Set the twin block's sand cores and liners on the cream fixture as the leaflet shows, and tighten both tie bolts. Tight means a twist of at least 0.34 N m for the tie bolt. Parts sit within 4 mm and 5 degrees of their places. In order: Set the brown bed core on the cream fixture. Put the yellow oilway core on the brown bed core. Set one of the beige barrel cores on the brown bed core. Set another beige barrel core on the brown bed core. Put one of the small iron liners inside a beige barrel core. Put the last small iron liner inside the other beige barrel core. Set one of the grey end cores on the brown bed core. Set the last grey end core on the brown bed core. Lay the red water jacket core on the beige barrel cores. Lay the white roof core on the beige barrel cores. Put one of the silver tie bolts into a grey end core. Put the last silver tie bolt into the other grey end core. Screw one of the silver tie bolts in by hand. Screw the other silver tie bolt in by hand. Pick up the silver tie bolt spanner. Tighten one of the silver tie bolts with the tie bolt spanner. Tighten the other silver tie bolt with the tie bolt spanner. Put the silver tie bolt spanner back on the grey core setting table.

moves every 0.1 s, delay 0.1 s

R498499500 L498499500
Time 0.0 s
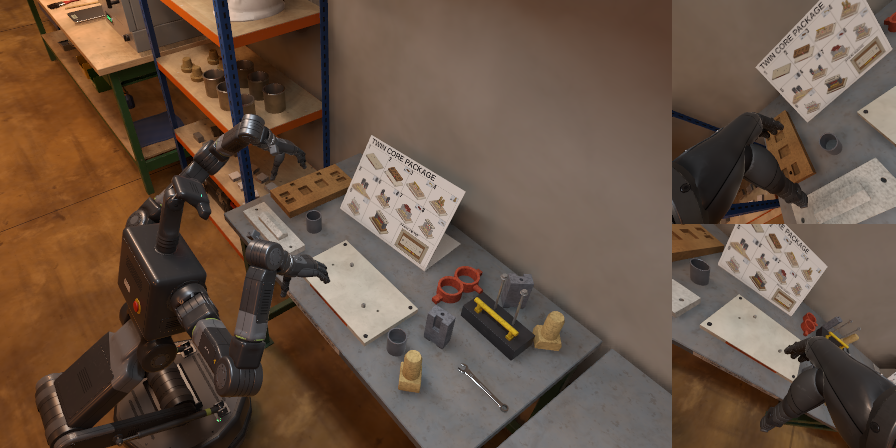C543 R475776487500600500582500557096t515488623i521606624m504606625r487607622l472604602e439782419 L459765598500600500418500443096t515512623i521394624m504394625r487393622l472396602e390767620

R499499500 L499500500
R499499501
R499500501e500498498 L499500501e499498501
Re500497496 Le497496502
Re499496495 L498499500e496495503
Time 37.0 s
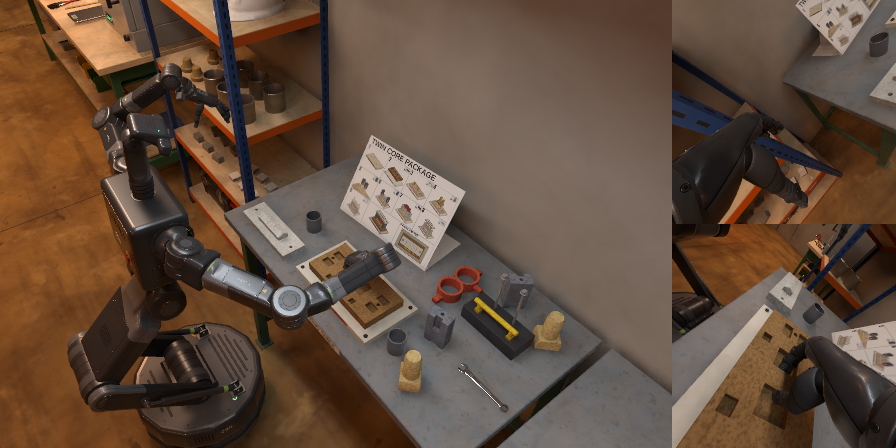C543 R512814523495600503442495581031t512523625i519569626m507570626r490543556l478542551e468772463 L382766674500600500404500471096t515512623i521394624m504394625r487393622l472396602e293759661

Rt501497499i499504500m501504500r500500501
Rt502490499i501510500m500509500r500499502l500499504
Rt503491500i501508500m500507500r500498506l500499503
Rt502496500i504504499m500503499r500499504l501498506
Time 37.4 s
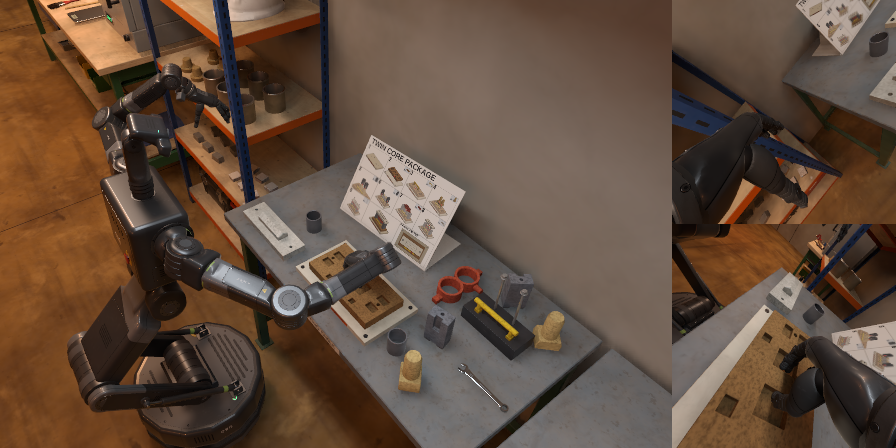C543 R512814523495600503442495581040t513520624i518574626m507574626r490543556l478541552e468772463 L382766674500600500404500471096t515512623i521394624m504394625r487393622l472396602e293759661

Rt501501501i503499500m500498500r500499506
R499492500i502498500m500498500r500499505l500500503
R499483500t500502500i502498500l500500502
R499473500500504499500l500500502
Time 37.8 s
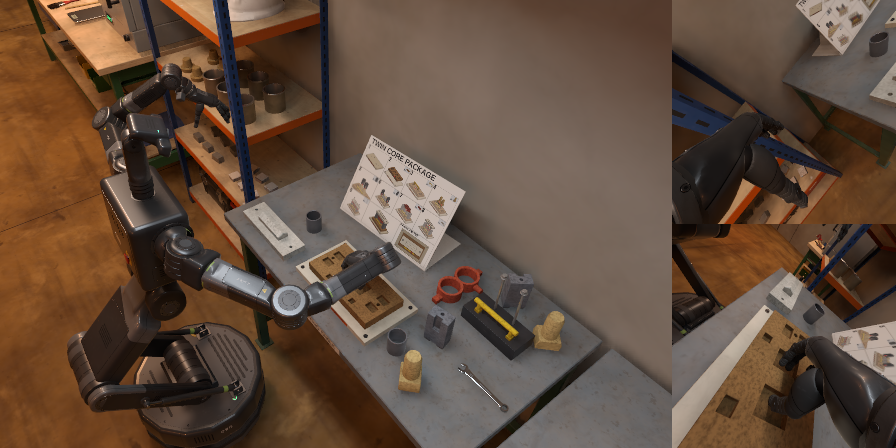C543 R512813523495600502442495581046t515516625i522577626m507577625r490541563l479539558e468772463 L382766674500600500404500471096t515512623i521394624m504394625r487393622l472396602e293759661

R498466500500510499500r500500501
R495457500500515500500
R491450500500517500500
R488448500500518500500
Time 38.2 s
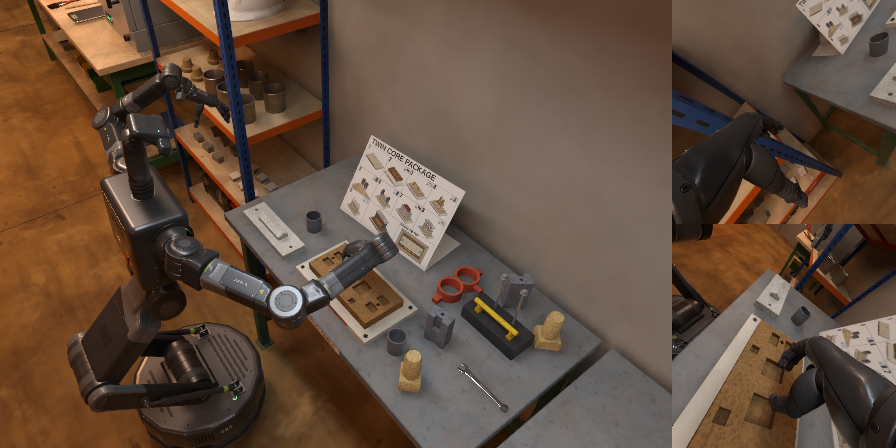C543 R511800523496600503452496588044t515517624i524576625m507577625r490540566l478539559e467768460 L382766674500600500404500471096t515512623i521394624m504394625r487393622l472396602e293759661

R486448499500519499500e490482481
R486454497500520499500
R487463494499519500500
R489472492499519500500
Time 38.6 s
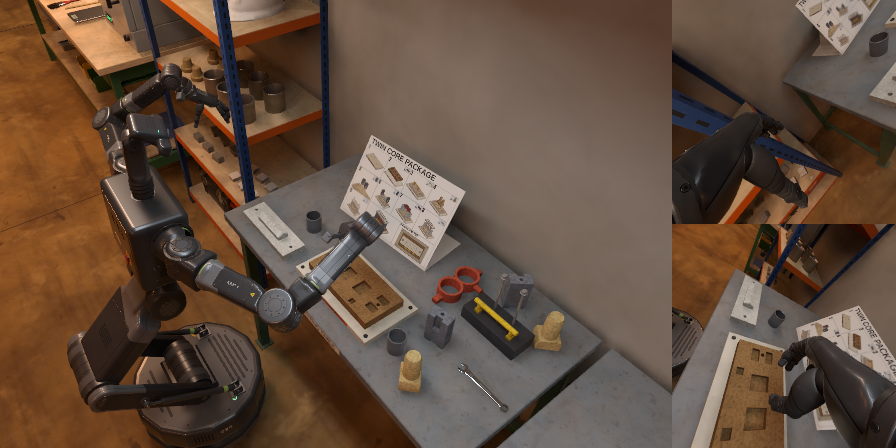C543 R506779523498600503478497597044t515517624i524576625m507577625r490540566l478539560e463761452 L382766674500600500404500471096t515512623i521394624m504394625r487393622l472396602e293759661

R489479491500519500500
R487485492500519500500
R485487493499519500500
R483488495499519499500
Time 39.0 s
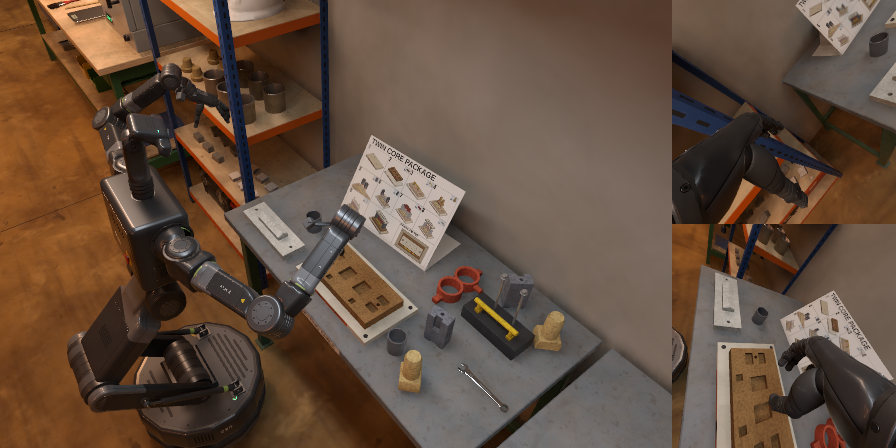C543 R501770520499600502505498600044t515517624i524576625m507577625r490540566l478539560e458759445 L382766674500600500404500471096t515512623i521394624m504394625r487393622l472396602e293759661

R483488496499519499500
R484487494499519500500
R487487493499519501500
R491490492499519500500
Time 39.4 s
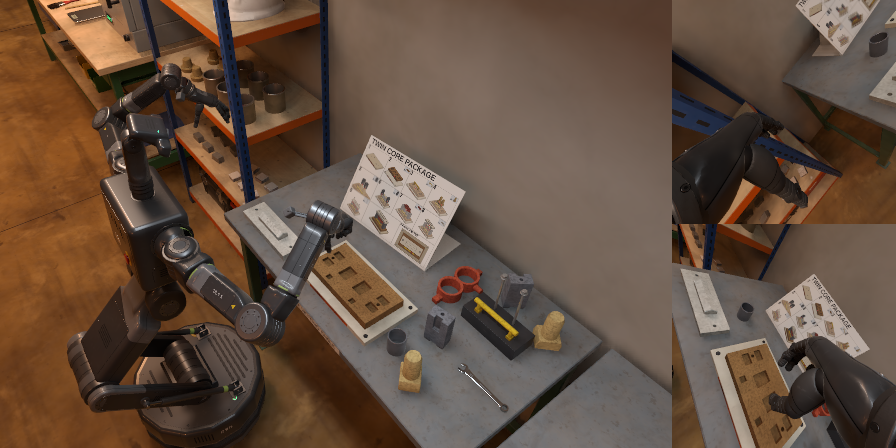C543 R495765517501600501532499595044t515517624i524576625m507577625r490540566l478539560e453758439 L382766674500600500404500471096t515512623i521394624m504394625r487393622l472396602e293759661

R495495492499518500500
R498502493499515500500
R499508496500512500500
R500508498500508500500
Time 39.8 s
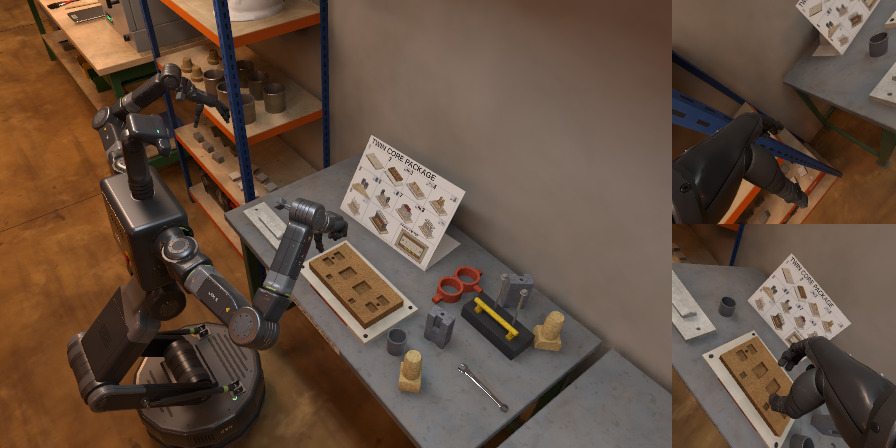C543 R492763514501600500555500583044t515517624i524576625m507577625r490540566l478539560e450758436 L382766674500600500404500471096t515512623i521394624m504394625r487393622l472396602e293759661

hold
hold
hold
hold
hold
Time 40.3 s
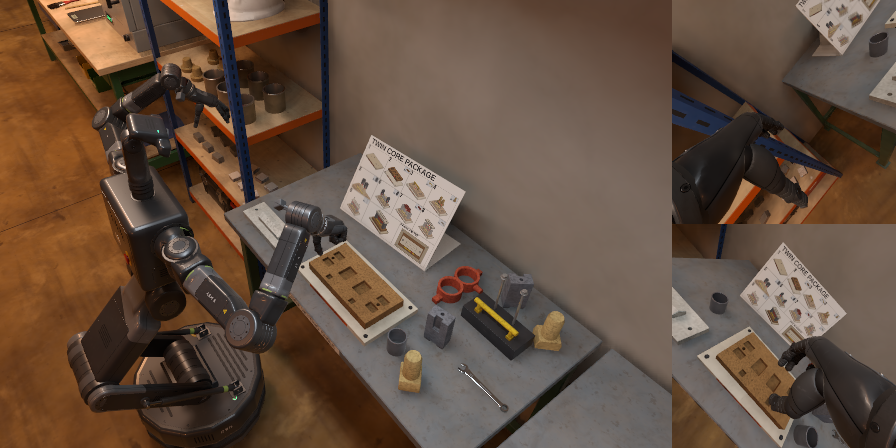C543 R492765513501600500561500579044t515517624i524576625m507577625r490540566l478539560e448758435 L382766674500600500404500471096t515512623i521394624m504394625r487393622l472396602e293759661

R501501500
R502501500
R502501500
hold
hold
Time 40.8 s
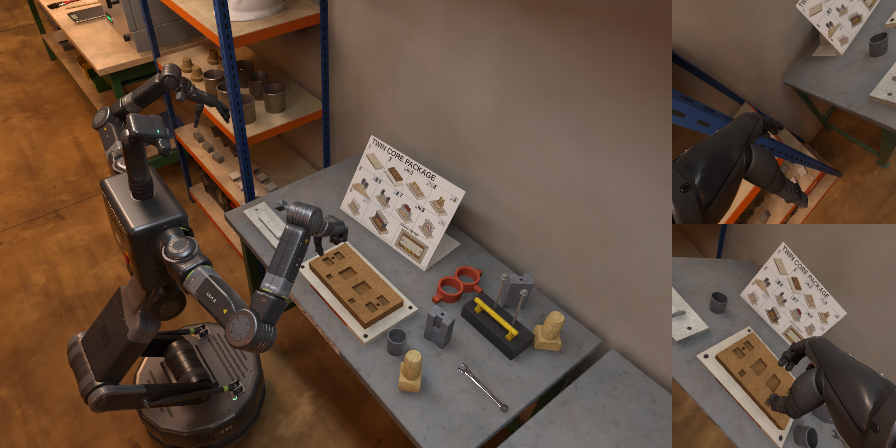C543 R492766513501600500561500579044t515517624i524576625m507577625r490540566l478539560e448758435 L382766674500600500404500471096t515512623i521394624m504394625r487393622l472396602e293759661

hold
B500498500
B500491500
B501481500
B501471500
